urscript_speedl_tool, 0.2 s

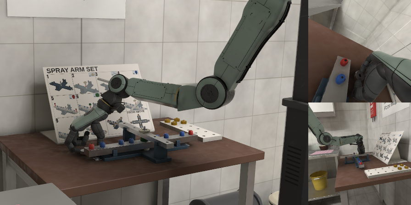R -221 485 1536, 0 100 0, -98 0 -18, 17, tips 22 30 129, 23 80 130, 8 52 89, -13 48 79. Base. Camera 487, 1 19 98, 100 -3 0

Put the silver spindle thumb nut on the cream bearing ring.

speedl(in_tool([0.000, 0.000, 0.000, 0.00, 0.00, 0.00]), a=5)
rq_move(254)
set_thumb([0.001, 0.022, -0.009])
set_index([0.006, -0.023, -0.009])
set_middle([0.000, -0.003, -0.008])
set_ring([0.000, 0.000, -0.007])
set_base([0.000, 0.000, 0.00])
